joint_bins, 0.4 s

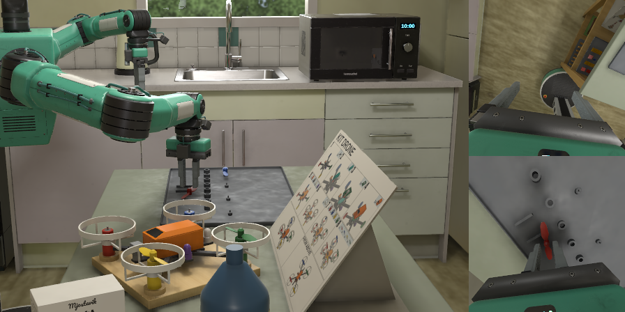R joints 79 59 -91 121 -100 84 5, 477 -266 827, 0 0 -100, 85 -53 0, 24. L joints 109 65 -91 130 107 -97 66, 417 277 1023, 0 0 -100, 0 -100 0, 110. Torso joints 560. Base. Camera 158 -2013 1341, 24 94 -24, 97 -25 -1

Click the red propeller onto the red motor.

123 127 126 126 122 124 128 57 128 128 128 128 128 128 128 255 128 128 128 128
